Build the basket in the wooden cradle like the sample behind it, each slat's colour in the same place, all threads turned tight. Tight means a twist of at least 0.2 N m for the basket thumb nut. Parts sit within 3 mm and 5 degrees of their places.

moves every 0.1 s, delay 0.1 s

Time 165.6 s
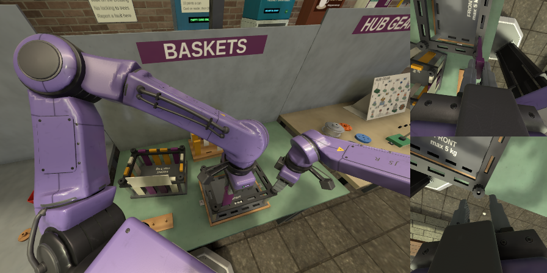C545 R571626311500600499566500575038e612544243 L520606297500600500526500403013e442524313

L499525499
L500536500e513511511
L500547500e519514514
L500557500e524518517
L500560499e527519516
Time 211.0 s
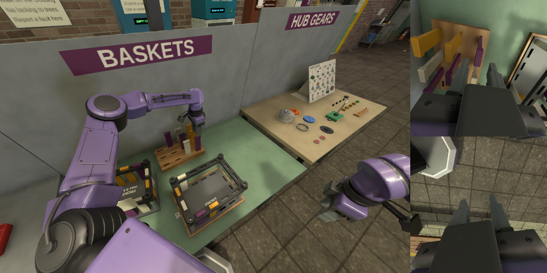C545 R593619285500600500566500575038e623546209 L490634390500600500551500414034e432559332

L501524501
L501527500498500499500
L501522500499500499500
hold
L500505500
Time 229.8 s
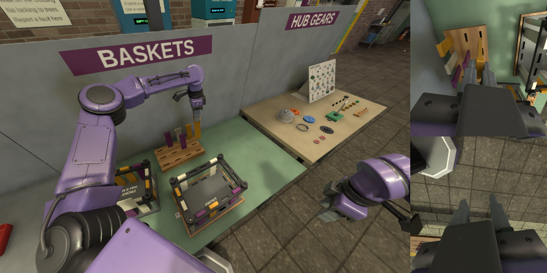C545 R593619285500600500566500575038e623546209 L492609389501600499516499401013e434550329

L525481466500525501500
L525481465500525500500
L525482465500525500500
L525481465500525500500
L525482465500524500500e505493498
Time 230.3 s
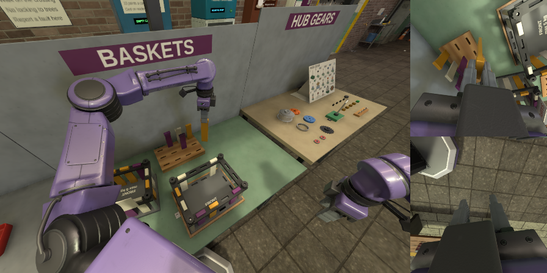C545 R593619285500600500566500575038e623546209 L501602377500600499483499401013e434546327

L526482465500524500500
L526483465500524500500
L526483465500525500500
L526484464500525500500
L526487464500525500500
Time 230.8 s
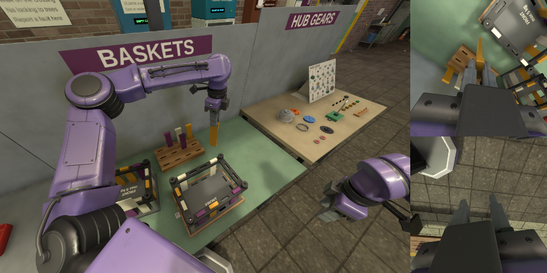C545 R593619285500600500566500575038e623546209 L513594361499600500447499415013e437542326

L527492463500524500500e513498500
L527499464500524499500
L525512466500524499500
L522525470500522499500
L515534478500517500500
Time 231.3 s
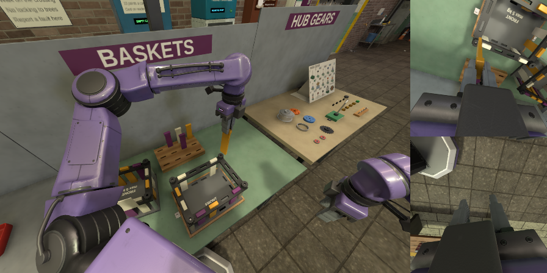C545 R593619285500600500566500575038e623546209 L524593346500600500421500439013e443542327

L509536487500511500500
L504526495
L501515498
hold
hold
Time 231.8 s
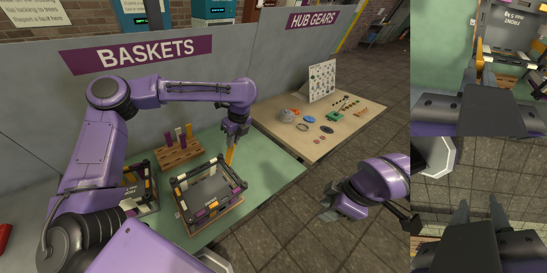C545 R593619285500600500566500575038e623546209 L527604341500600500414500449013e444546329

hold
hold
L500506501
L500513501e500508504
L500521501e500513506
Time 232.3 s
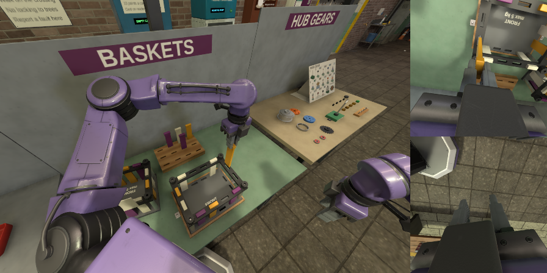C545 R593619285500600500566500575038e623546209 L527605341500600500414500449013e444546329

L500525500
L500537500500500499500
L499548500
L499557500e500527509
L498560500500500499500e501529509
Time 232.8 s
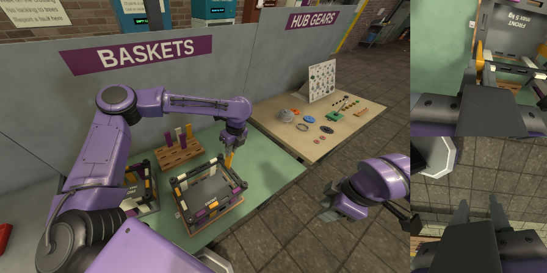C545 R593619285500600500566500575038e623546209 L527619342500600500414500449013e444552332

L498553500e500526507
L499543500e501520505
L500533500e503517504
L500525500
L500516500
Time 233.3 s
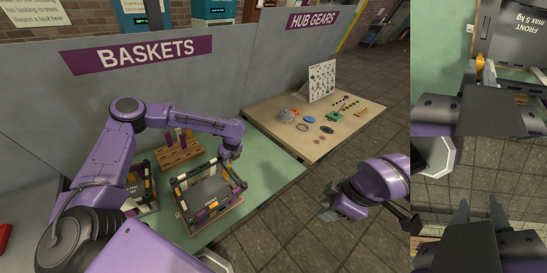C545 R593619285500600500566500575038e623546209 L527639342501600500414501449013e445563334

hold
hold
L499501500
hold
hold
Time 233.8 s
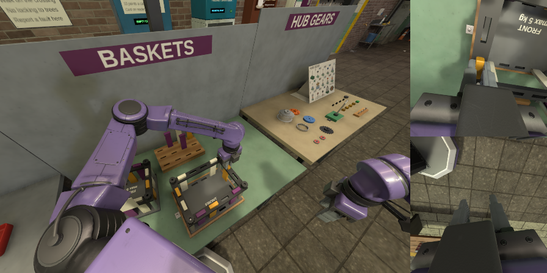C545 R593619285500600500566500575038e623546209 L527642342501600500414501449013e446565335

L500501500500500500517
hold
L500500500
hold
L498493501500498500504
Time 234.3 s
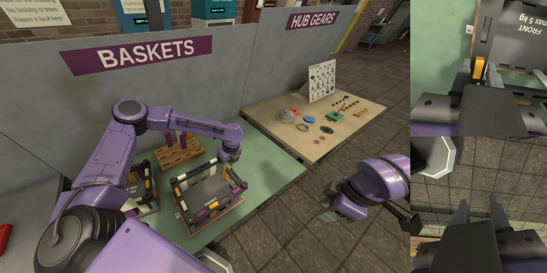C545 R593619285500600500566500575038e623546209 L527642342501600500414501449030e445565335

L496481503500495500500
L491472508500490500500
L485469513500485500500
L479475518499481500500
L474483522499478500500e477492495
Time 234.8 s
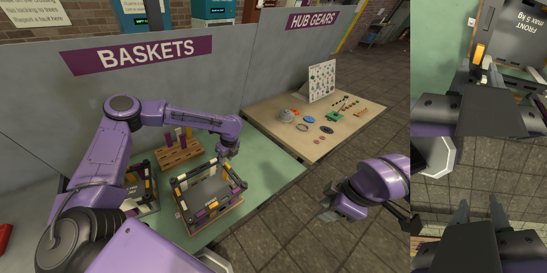C545 R593619285500600500566500575038e623546209 L523633345501600501422501437034e441559333

L472491525499477501500e478497496
L471497526500476501500e478500496
L470499526500476501500
L470501526500477500500
L470501525500477500500
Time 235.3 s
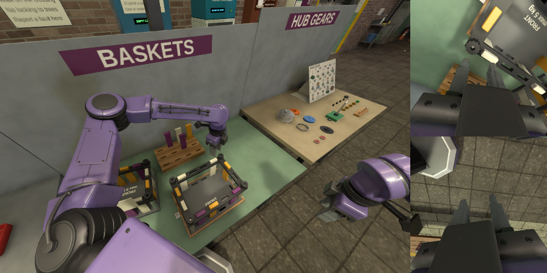C545 R593619285500600500566500575038e623546209 L511630356501600500448501415034e432558331

L470502526500477500500
L470502526500476501500
L470503526500476501500e485503496
L471502526500476500500e485504496
L471502525500477500500e486504496
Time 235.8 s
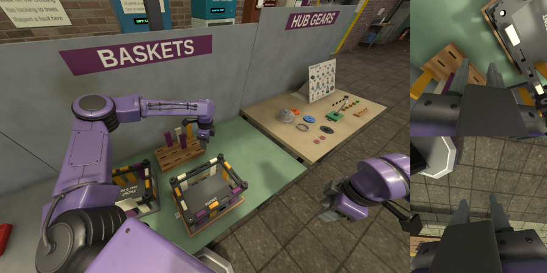C545 R593619285500600500566500575038e623546209 L498631367501600500479500402034e425559330

L470501526500477500500e487503496
L470501526500477501500e489501496
L470502526500477501500e491502497
L470502526500477501500e492502497
L470502525500477500500e492502497
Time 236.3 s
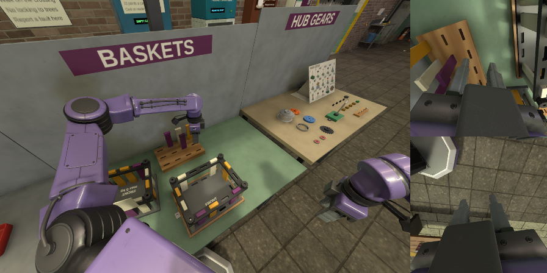C545 R593619285500600500566500575038e623546209 L486632377500600500513500401034e420560328

L470502525500477500500e493503498
L470502526500477500500
L468502528500477500500
L468503528500480500500
L469502527501485500500
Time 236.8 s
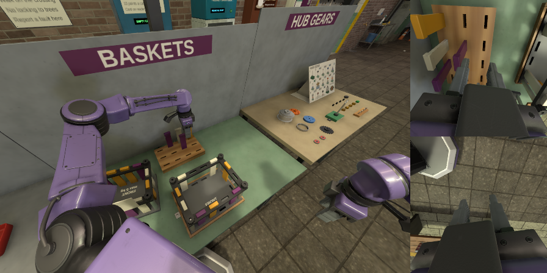C545 R593619285500600500566500575038e623546209 L473633389500600500544499410034e418561328

L476502521501491500500
L485501512
L494500505
hold
L500499500500500501500
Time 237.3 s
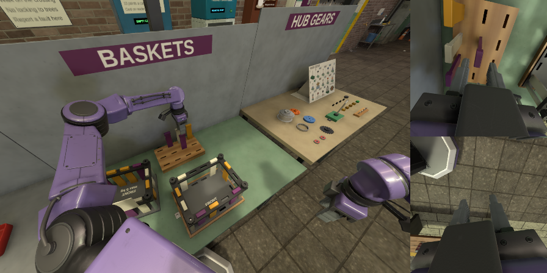C545 R593619285500600500566500575038e624546209 L467634394501600500551500414034e418562328

hold
hold
L500510500499500499500
L500520500498500498500
L500527500e504513505
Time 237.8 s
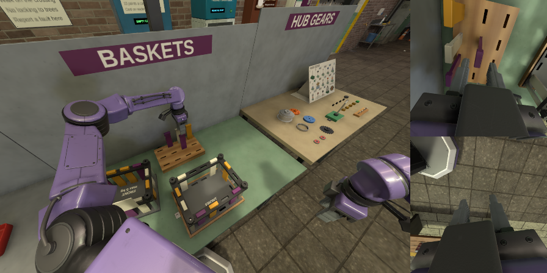C545 R593619285500600500566500575038e623546209 L467636394501600499551499414034e419562328

L500527500e503512504
L500518500499500500500e503509503
hold
hold
L500500500
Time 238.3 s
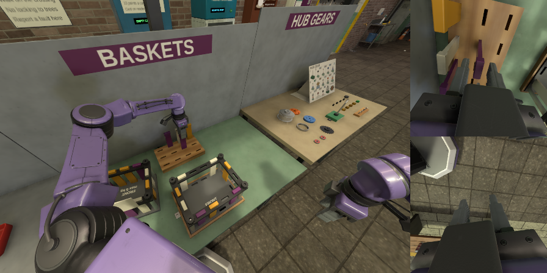C545 R593619285500600500566500575038e623546209 L467643394501600498551497414034e420565329

L500500500500500500466
hold
hold
hold
L500498500
L500487500
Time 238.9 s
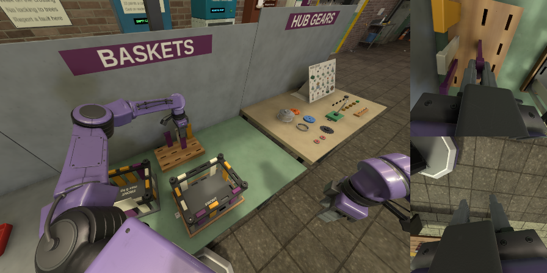C545 R593619285500600500566500575038e623546209 L467643394501600498551497414013e420565329

L500474500
L500459500
L501451497
L507449487e492483492
L514453476
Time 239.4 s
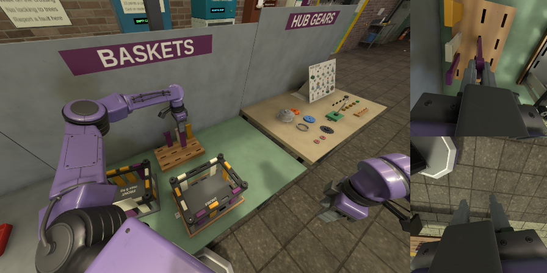C545 R593619285500600500566500575038e623546209 L468628393501600498551497414013e418559327

L522460464501500500500
L527466455
L530471449
L531474446500500501500
L532477446e496486492
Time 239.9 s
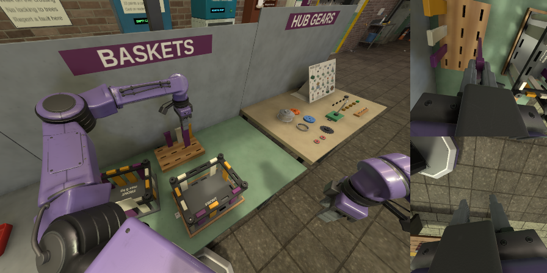C545 R593619285500600500566500575038e623546209 L478613376501600500551499414013e413552322

L533479445
L533480445
L533480445500500500500
L533482445
L531486447e511482496
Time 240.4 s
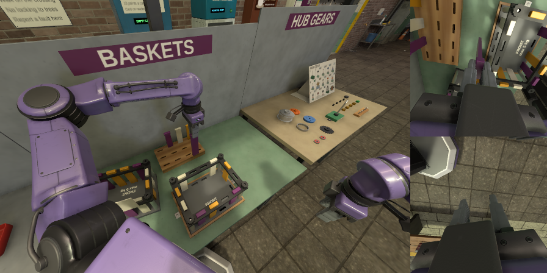C545 R593619285500600499566500575038e623546209 L491605353500600500551500414013e414545319

L525494457e511488499
L518502469
L510505483
L504504493500500500500
L501502498
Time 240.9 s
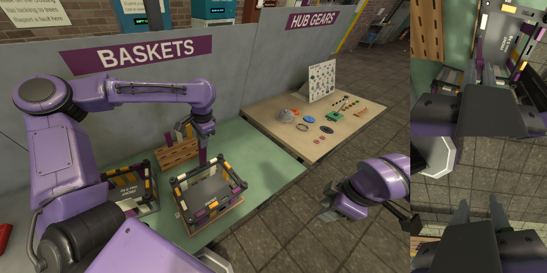C545 R593619285500600500566500575038e623546209 L498604341500600500551500414013e417542319

hold
hold
L501507500
L501514500
L501521500
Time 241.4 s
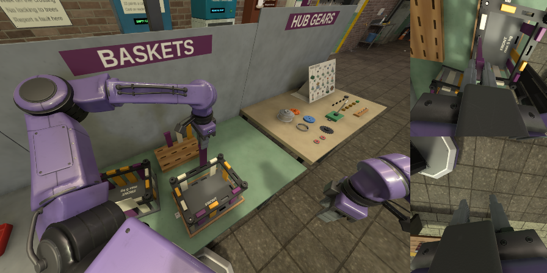C545 R593619285500600500566500575038e623546209 L499606341500600500551500414013e418542320

L500525500
L500536500e501515509
L500547500e503519511
L500557500e505522513
L500560500e507522513
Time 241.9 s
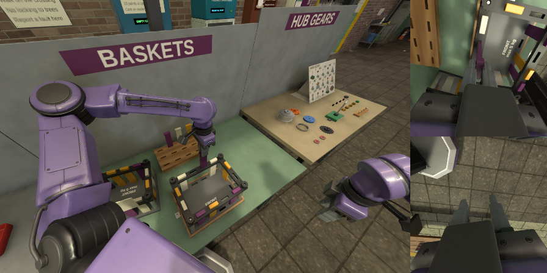C545 R593619285500600500566500575038e623546209 L499622341500600500551500414013e419548323

L500554500e507520512
L500544499e506517510
L500533499
L500525499
L500516500
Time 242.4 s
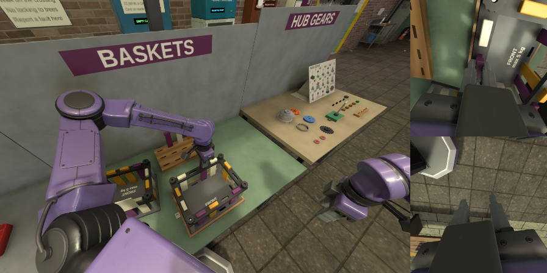C545 R593619285500600500566500575038e623546209 L499640341500600500551500414013e422555327

hold
hold
hold
L499501500
hold
L499501500500500500517
